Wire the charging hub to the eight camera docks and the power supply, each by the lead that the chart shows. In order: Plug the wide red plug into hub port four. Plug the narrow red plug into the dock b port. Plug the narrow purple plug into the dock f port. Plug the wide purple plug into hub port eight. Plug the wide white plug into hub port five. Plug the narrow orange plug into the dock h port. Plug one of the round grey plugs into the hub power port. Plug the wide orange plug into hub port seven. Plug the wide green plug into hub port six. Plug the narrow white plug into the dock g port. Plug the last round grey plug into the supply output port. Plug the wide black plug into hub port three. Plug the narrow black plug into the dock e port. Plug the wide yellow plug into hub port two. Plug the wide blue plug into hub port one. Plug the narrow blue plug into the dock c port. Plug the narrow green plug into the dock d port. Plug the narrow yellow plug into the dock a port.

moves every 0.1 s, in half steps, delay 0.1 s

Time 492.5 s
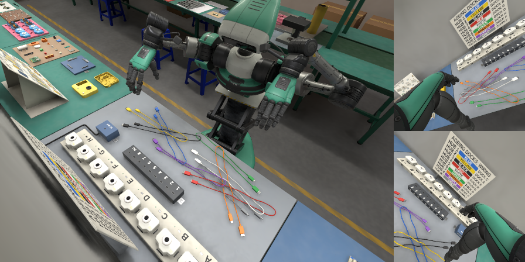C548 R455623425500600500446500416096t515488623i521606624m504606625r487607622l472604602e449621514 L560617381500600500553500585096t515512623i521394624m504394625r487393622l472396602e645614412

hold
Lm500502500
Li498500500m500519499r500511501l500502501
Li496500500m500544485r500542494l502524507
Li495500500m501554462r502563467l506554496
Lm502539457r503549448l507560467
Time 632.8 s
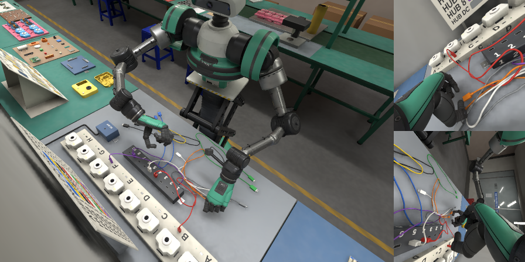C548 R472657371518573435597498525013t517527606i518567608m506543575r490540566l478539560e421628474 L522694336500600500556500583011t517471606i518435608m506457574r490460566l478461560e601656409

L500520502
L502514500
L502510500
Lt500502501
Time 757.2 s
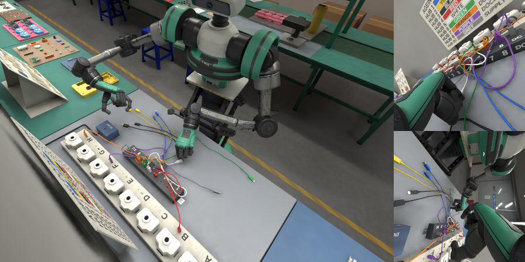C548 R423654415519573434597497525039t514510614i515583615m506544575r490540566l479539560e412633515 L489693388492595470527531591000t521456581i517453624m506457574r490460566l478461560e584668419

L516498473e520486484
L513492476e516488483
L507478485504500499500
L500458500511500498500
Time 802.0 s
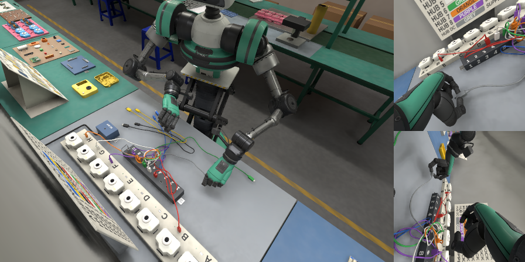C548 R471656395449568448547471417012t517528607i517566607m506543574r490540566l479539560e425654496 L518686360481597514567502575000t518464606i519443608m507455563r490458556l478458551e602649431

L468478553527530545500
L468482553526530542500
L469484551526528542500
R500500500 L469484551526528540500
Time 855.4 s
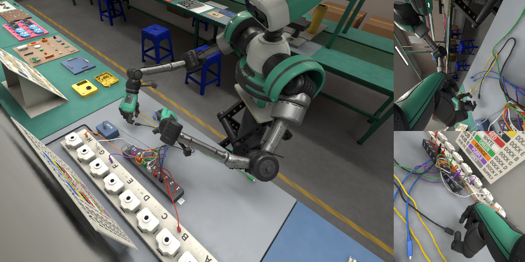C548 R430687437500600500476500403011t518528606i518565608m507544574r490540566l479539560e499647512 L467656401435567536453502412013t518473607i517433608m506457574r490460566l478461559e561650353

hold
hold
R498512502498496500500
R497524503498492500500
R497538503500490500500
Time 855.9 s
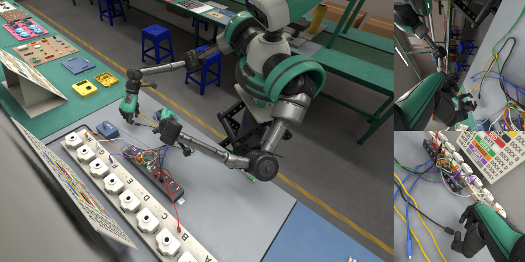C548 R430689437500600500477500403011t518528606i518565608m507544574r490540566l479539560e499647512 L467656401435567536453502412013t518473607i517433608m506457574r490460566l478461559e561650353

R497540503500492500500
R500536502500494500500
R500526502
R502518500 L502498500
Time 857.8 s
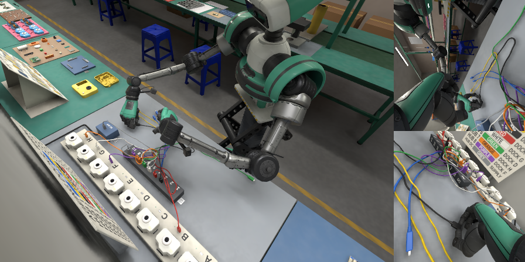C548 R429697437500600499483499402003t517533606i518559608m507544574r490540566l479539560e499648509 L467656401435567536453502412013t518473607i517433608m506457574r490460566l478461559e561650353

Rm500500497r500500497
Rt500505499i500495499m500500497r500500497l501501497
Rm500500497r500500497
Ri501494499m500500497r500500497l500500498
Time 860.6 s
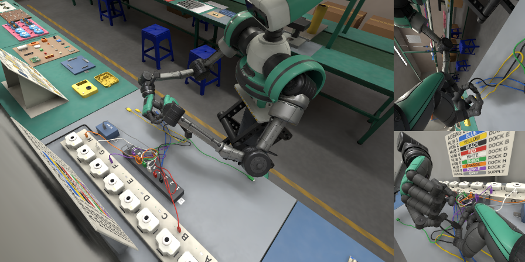C548 R468673422568565466455500411002t517534607i518558608m507545563r490542557l478542551e510659511 L468659422435567536454502411013t518473607i517433608m506457574r490460566l478461559e558654359

L500504500
hold
hold
L502508502502498498500
L503518505
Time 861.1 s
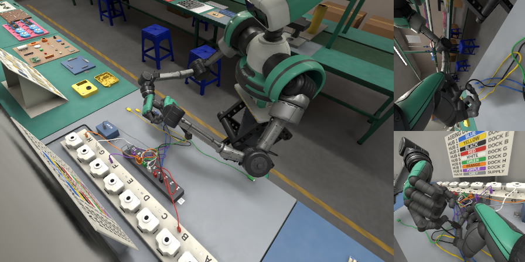C548 R468673422569564465455500411002t517534607i518558608m507545563r490542557l478542551e510659511 L468660422435567536454502411013t518473607i517433608m506457574r490460566l478461559e559655359

L504530509507498497500
L504534509507496497500
L502534509507496497500
L501528506
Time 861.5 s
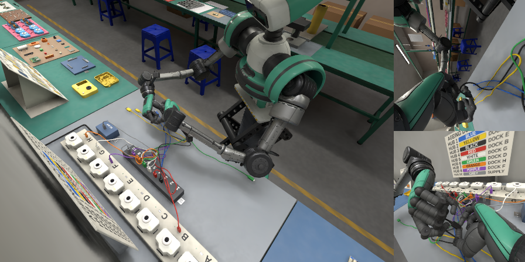C548 R468673422569564465455500411002t517534607i518558608m507545563r490542557l478542551e510659511 L468666424435567537456507410013t518473607i517433608m506457574r490460566l478461559e562658361

L499520504
L497514503
L498508502
hold
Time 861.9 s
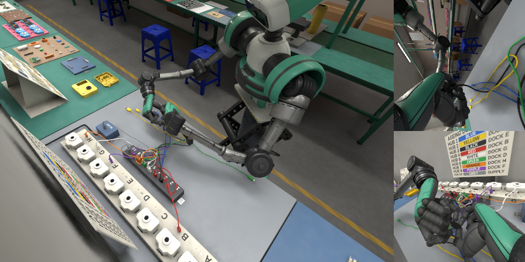C548 R468673422569564465455500411002t517534607i518558608m507545563r490542557l478542551e510659511 L468670425435566537456508410013t518473607i517433608m506457574r490460566l478461559e562659362

hold
hold
Lt499495500i500505500
hold
Lt500496500i501505500
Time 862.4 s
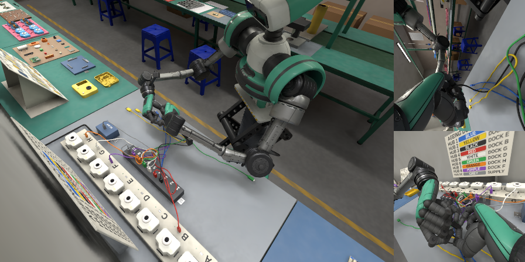C548 R468673422569564465455500411002t517534607i518558608m507545563r490542557l478542551e510659511 L468670425435566537456508410009t517470607i518436608m506457574r490460566l478461559e562659362

Li501505500
Lt500503500i500505500
Rt504518489i504482487m500500499r500501499 Li500505500
Li500505500
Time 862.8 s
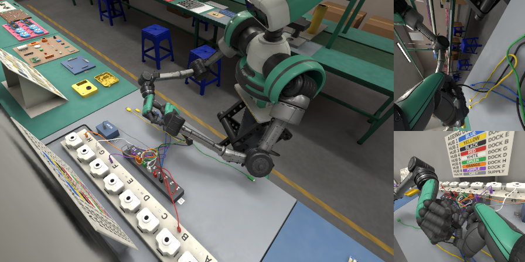C548 R468673422569564465455500411002t517534607i518558608m507545563r490542556l478542551e510659511 L468670425435567537456508410006t517470607i518442608m506457574r490460566l478461559e562659362

Li500505500
Lt500499499i500501499
Lt501493497i501506496m500500499r500500499
Lt502484493i503513491m500500497r500500497l501500498
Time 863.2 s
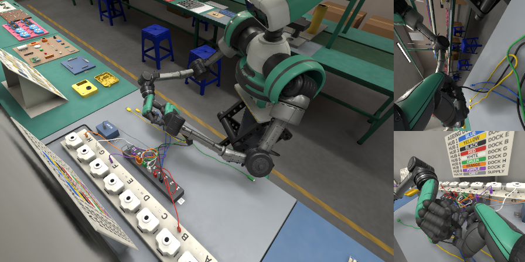C548 R468673422569564465455500411002t518534607i519557608m507545562r490543556l478542551e510659511 L468670425435567537456508410005t517471606i519445608m506457574r490460566l478461559e562659362

Lt503479489i505519486
Lt503478488i505521485m500500497r500500497l501499497
Lt503478487i505522484m500500497r500500497
Lm500500497r500500497l500500498
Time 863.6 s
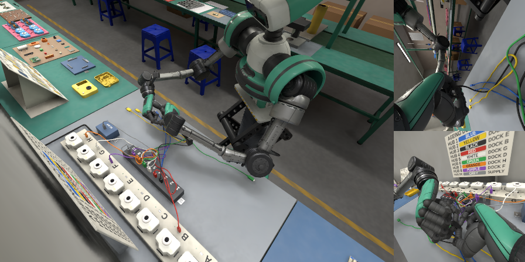C548 R468673422569564466455500411002t518534606i519558608m507545562r490543556l478542551e510659511 L468670425435567537456508410002t517467607i518444609m507456570r490460562l479460556e562659362

Lt503478486i505523483m500500497r500500497l500500498
hold
Rt503514493i503486491 Li505524482m500500497r500499497l500499498
Rt501505498i501495497
Rt500499500i501500500 Lt503477485m500500497l500499498
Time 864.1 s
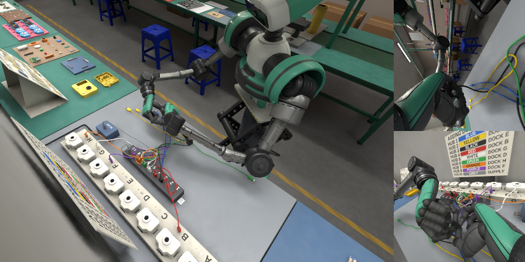C548 R468673422569564465455500411002t517534606i518558608m507545562r490543556l478542551e510659511 L468670425435567537456508410002t518467607i519444610m507456567r490460559l479459553e562659362

Ri500501500 Lm500500497r499499498
Rt500498500i500502500
Rt501497500i500503500
Rt500494500i499507500m500500502r500499501l500499501 Lm500499499r500498499l500500499
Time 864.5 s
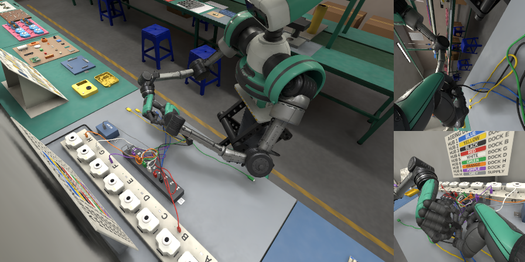C548 R468673422569564465455500411005t517532607i519559608m507545562r490543556l478542551e510659511 L468670425435567537456508410002t518467607i519444610m507456563r490458556l478458551e562659362

Rt500494501m500499506r500499502l500500503
Rt500496500i499504499m500498507r500498506l500499504
R500500500t500501499m500499507r500499504
Rt500502499m500500506l501497504
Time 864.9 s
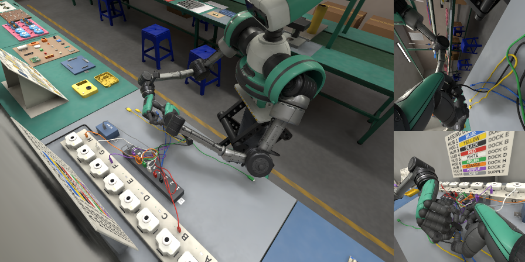C548 R468673422569564465455500411014t517526607i518566608m507543568r490541559l478541554e510659511 L468670425435567537456508410002t518467607i519444610m507455563r490457555l478458551e562659362

Rr500500502l501498503
Rl501499503
Rr500500502
R498498502r500500502
R491496504r500500502l500500501
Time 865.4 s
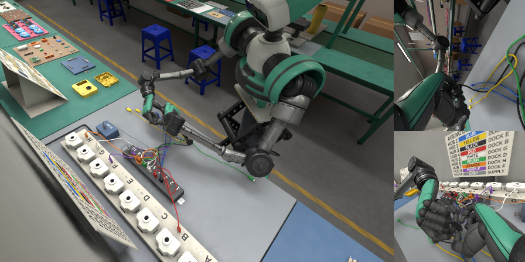C548 R468673422569564465455500411012t517528606i517566608m507543574r490541563l479539559e510659511 L468670425435566537456508410002t518467607i519444610m507455563r490457555l478458551e562659362

R484494509r500500502
R470490516
R459488522
R456486523
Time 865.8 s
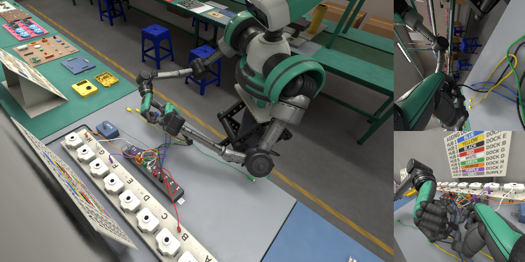C548 R465672424569564465455500411012t517528606i517566608m507543574r490541566l478539560e508657511 L468670425435566537456508410002t518467607i519444610m507455563r490457555l478458551e562659362

R465488519
R479492510
hold
R500500500
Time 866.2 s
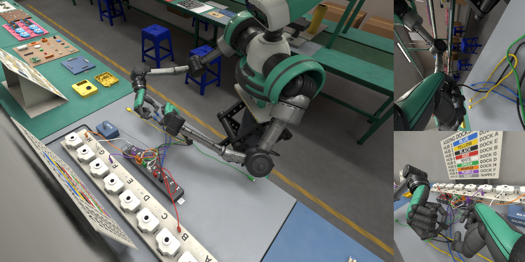C548 R457669428569564465455500411012t517528606i517566608m507543574r490541566l478539560e504653510 L468670425435567537456508410002t518467607i519444610m507455563r490457555l478458551e562659362

hold
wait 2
R490498510503500505500t500499500i500501500 L494498489501494496500
R477494522504502509500 L485494472502486492500
R454490541509504514500 L472490447503476484500
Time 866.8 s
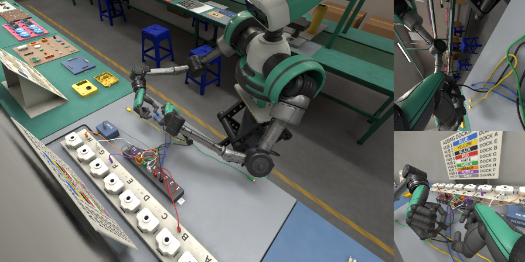C548 R456669429568565466455500411012t517528606i517567608m507543574r490541566l478539560e503652510 L467670423436567536459509409002t518467607i519444610m507455563r490457555l478458551e562658361

R437488556512504521500 L461488426503466478500
R422490567517506528500 L452486410504458472500
R420494569520506533500 L448484401504452470500
R423498565525508538500 L448484399505450468500
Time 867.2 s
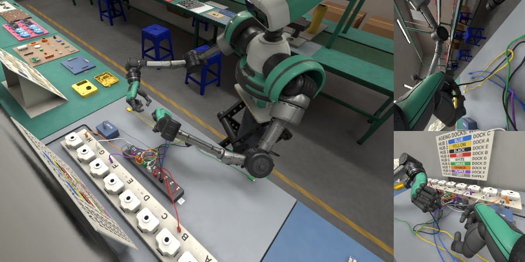C548 R445668439558576469453501412013t517527606i517567608m507543574r490541566l478539560e500647513 L460668410439575525479515403002t518467607i519444610m507455563r490457555l478458551e560655359

R427504562526508542500 L448482399505450468500
R430510561527508547500 L448484399505452468500
R432514561529508547500 L449488401504452470500
R435514558529510547500 L452498408504452470500
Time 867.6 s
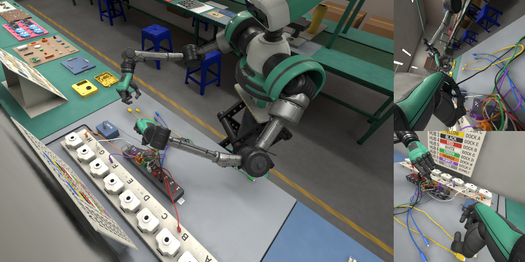C548 R429669452533593481447501415013t517527606i517567608m507543574r490541566l478539560e497642519 L450666389452587509516519403002t518467607i519444610m507455563r490457555l478458551e554649356

R440512553526510542500 L458510417504454472500
R455510539520506533500 L463524425504456472500
R470508526512504521500 L466536429504456472500
R485504513506502511500 L469548436503460474500
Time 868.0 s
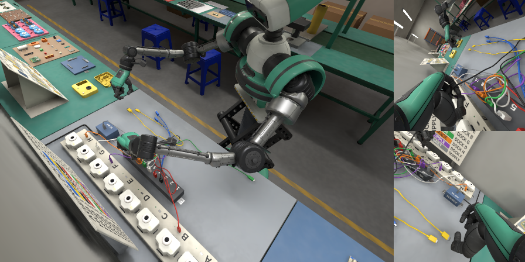C548 R416672463505600497442501418013t517527606i517567608m507543574r490541566l478539560e497641524 L442668371469595499549515414002t518467607i519444610m507455563r490457555l478458551e547642356

L472554447501466478500
L481554463499476484500
L488546479500484490500
L494534491499492496500
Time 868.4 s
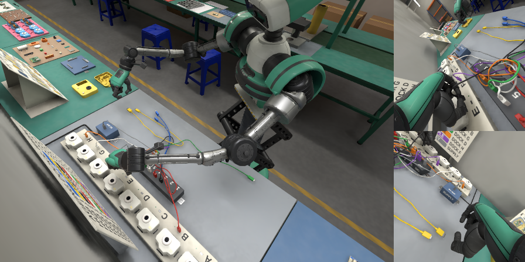C548 R413673465499600500442500419013t517527606i517567608m507543574r490541566l478539560e497641525 L437679359487599496571506430002t518467607i519444610m507455563r490457555l478458551e539636360

L498520498
L500508500
L500504500
hold
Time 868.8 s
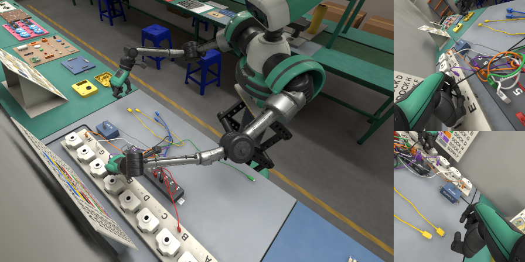C548 R413673465500600500442500419013t517527606i517567608m507543574r490541566l478539560e497641525 L436683358488599495573505432002t518467607i519444610m507455563r490457555l478458551e538636361

hold
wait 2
L502502502
L501506504500498502500
L501508504
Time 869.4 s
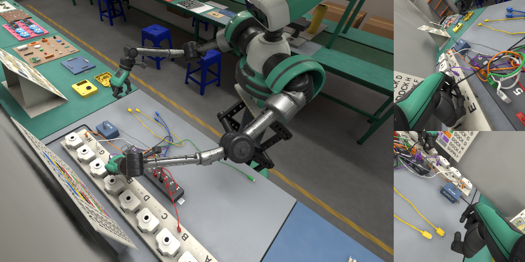C548 R413673465500600500442500419013t517527606i517567608m507543574r490541566l478539560e497641525 L436683358488599495573505432002t518467607i519444610m507455563r490457555l478458551e538636361

L501508504
L502510502501498504500
L502514502501494506500
L502514498501492506500
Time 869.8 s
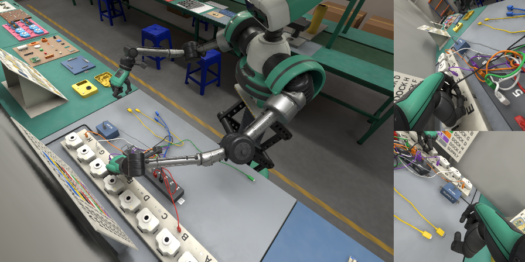C548 R413673465500600500442500419013t517527606i517567608m507543574r490541566l478539560e497641525 L436685359486599495573506432002t518466607i519444610m507455563r490457555l478458551e540638361

L502512498499494506500
L502512498499508504500
L502514500500520502500
L500514500500514500500
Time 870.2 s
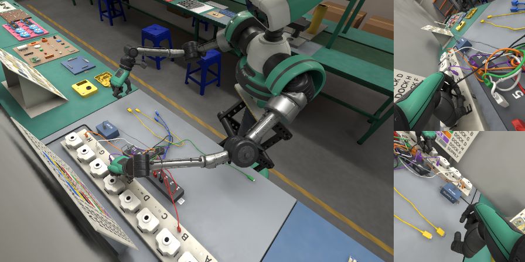C548 R414673465499600500442500419013t517527606i517567608m507543574r490541566l478539560e497641525 L436686359482598494574510434002t517466607i519444610m507455562r490457555l478458551e542641360

L500514500500498498500
L502512498500492498500
L502512498
hold
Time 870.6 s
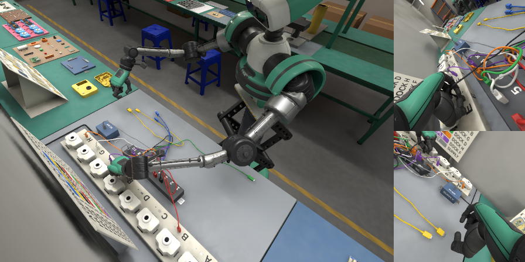C548 R414673465500600500442500419013t517527606i517567608m507543574r490541566l478539560e497641525 L436686359482598495572510432002t517466607i519444610m507455562r490457555l478458551e542641361

hold
hold
L502518498500498502500
L502524498501496506500
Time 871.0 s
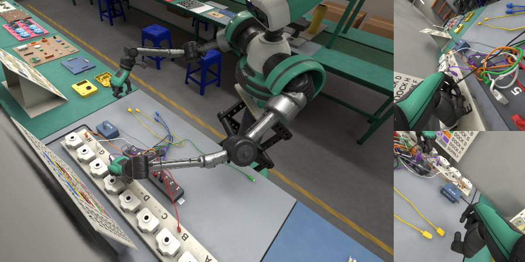C548 R414673465500600500442500419013t517527606i517567608m507543574r490541566l478539560e497641525 L436686359481598495572510432002t517466607i519444610m507455562r490457555l478458551e542641360

L502530498
L502532500
L500528500
L502528500
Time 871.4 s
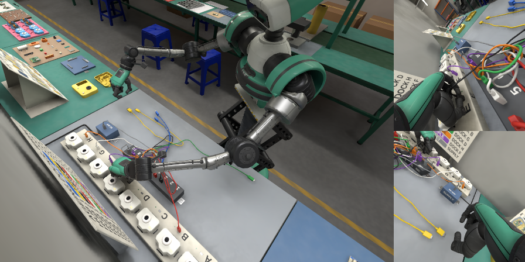C548 R414672465499600500442499419013t517527606i517567608m507543574r490541566l478539560e497641525 L436688359478597495573514433002t517466606i519443610m507455562r490457555l478458551e543643360

hold
hold
R508490500500504500500 L502524500t503480488i505522483m500500501r500500501l500500501
R523476505500510500500 L502518500t502490496i502510491m500501505r500502504
R550460515502518498500 L502510500500500498500t501502500i499496496m500501506r500502507l501502505
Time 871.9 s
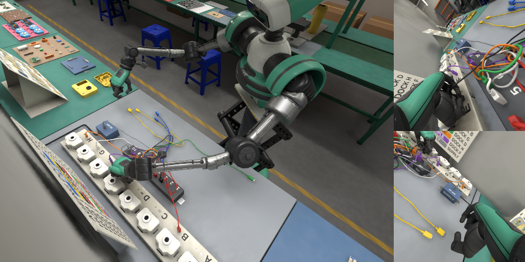C548 R415671465499600500440499420013t517527606i517567608m507543574r490541566l478539560e499642527 L436688359478597495573513433002t516466606i518443610m506455563r490457556l478458551e544643360

R573454522500526498500 L500502500500500500500t501507501i499490498m500502508r500502508l501502507
R594460528500532498500 L500496500t501509501i499490499m500502506
R607472533500536498500 L502490500i499493501m500501506r500501503l500501504
R611484534500538498500 L500486500t500502500i500498500m500498506r500500502l500500502
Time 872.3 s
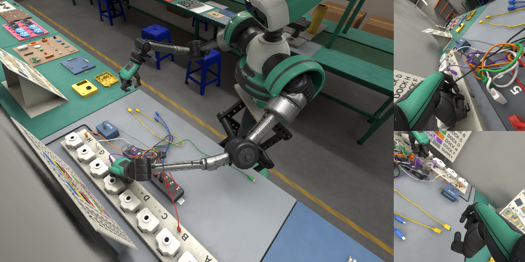C548 R428664469499600500429499430013t517527606i517567608m507543574r490541566l478539560e505644537 L436688359478598496573513433011t517472607i517434607m506458571r490460564l479460558e544643360

R606490531500538498500e555500569 L498476500t500499500m499498505
R583496524500530498500 L497458497i500501500
R556498516500518498500 L497438493500498500500m500500499
R527500508500508498500 L505422495502494500500
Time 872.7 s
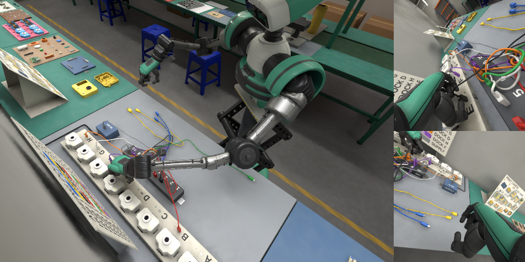C548 R448661475499600500414499450013t517527606i517567608m507543574r490541566l478539560e516645551 L436684359478598495573513433014t517473607i517432607m506456577r490460566l478461560e544642359

L520418500503488497500m500500498e523488468
L547426508504476493500e550502459
L570438517504464491500m500500499
L593458526506454489500
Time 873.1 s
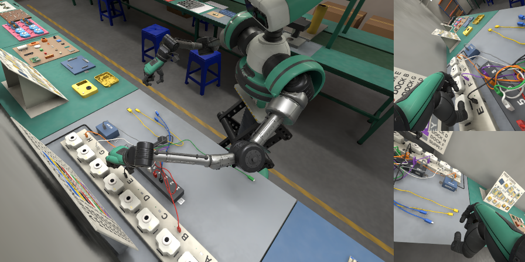C548 R451661476500600500412500453013t517527606i517567608m507543574r490541566l478539560e517645553 L440668359480598495579513440013t517473607i517433607m506456575r490460566l478461560e548640353

L604474528509448488500
L610488532509446486500
L608496531509446486500
L604498530509448486500
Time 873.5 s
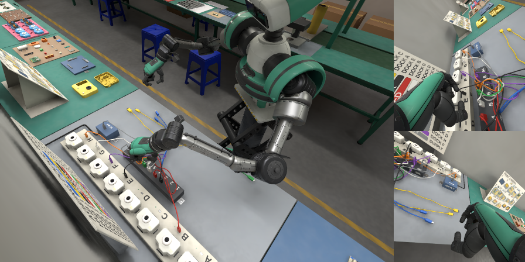C548 R452661475500600500412500453013t517527606i517567608m507543574r490541566l478539560e517645553 L463662366490599496597508475013t517473607i517433607m506456574r490460566l478461560e570645345

L595498526509452486500
L573500520506464489500
L548500512504476493500
L523500507503488495500
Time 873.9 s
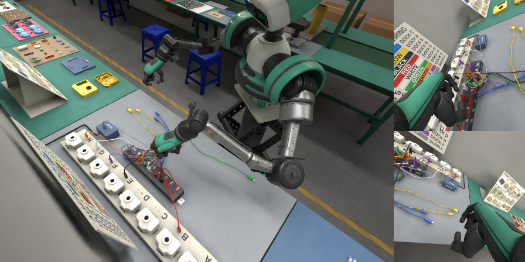C548 R452661476500600500412500453013t517527606i517567608m507543574r490541566l478539560e517645553 L480661371498600499600502504013t517473607i517433607m506456574r490460566l478461560e579645342

hold
hold
hold
B500500504
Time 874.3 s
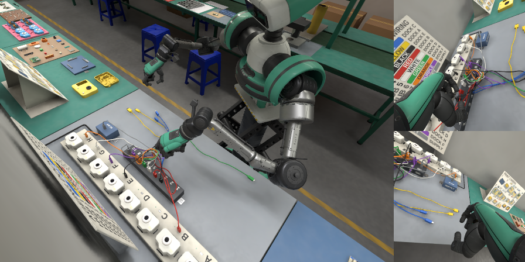C548 R451661475500600500412500453013t517527606i517567608m507543574r490541566l478539560e517645553 L482661371500600501600500508013t517473607i517433607m506456574r490459566l478461560e579645343

B500500517
B501500536
B501500553
B501501563
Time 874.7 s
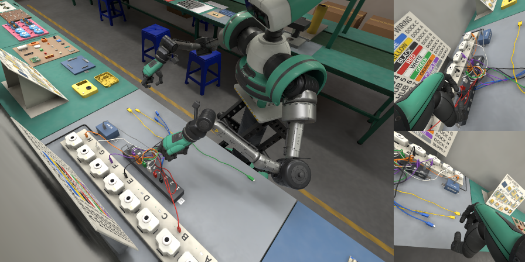C548 R450661467500600500415500447013t517527606i517567608m507543574r490541566l478539560e509645547 L488661365500600500599500514013t517473607i517433607m506456574r490460566l478461560e589645343

B501501565
B501501559
L500500500 B500500546
B500500528
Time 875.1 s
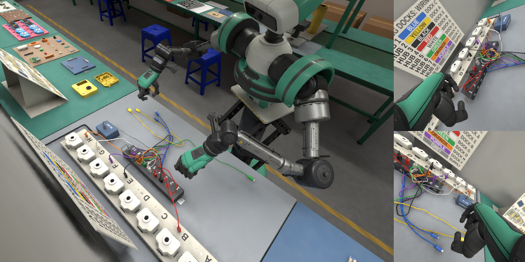C548 R450661446500600500424500435013t517527606i517567608m507543574r490541566l478539560e498645536 L503661351500600501596500529013t517473607i517433607m506456574r490459566l478461560e604645344

hold
hold
R500500500
hold
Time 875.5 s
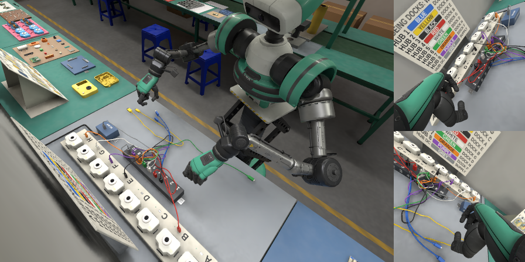C548 R451661440500600500428500431013t517527606i517567608m507543574r490541566l478539560e494645532 L508661347500600501594500534013t517473607i517433607m506456574r490459566l478461560e609645345

hold
hold
hold
R488504508 L491498512495504503500t500499500i500501500
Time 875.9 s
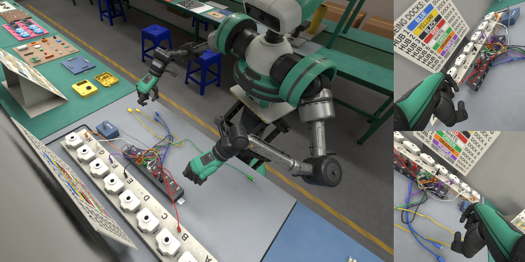C548 R451661440500600500428500431013t517527606i517567608m507543574r490541566l478539560e494645532 L508661347500600501594500534013t517473607i517433607m506456574r490460566l478461560e609645345

R472510518500498500500 L478498526491510506500t500496499i500504499m500500498r500500498l501500499
R447520536 L459496550481518510500t500499500i500501500m500501500r500501500l501500500
R426528552500496500500 L444496572474526517500t500495498i500504498m500500499r500500498l500500499
R409534560500496500500 L430494589469530520500t500501500i500501500m500500501r500500501l500500501
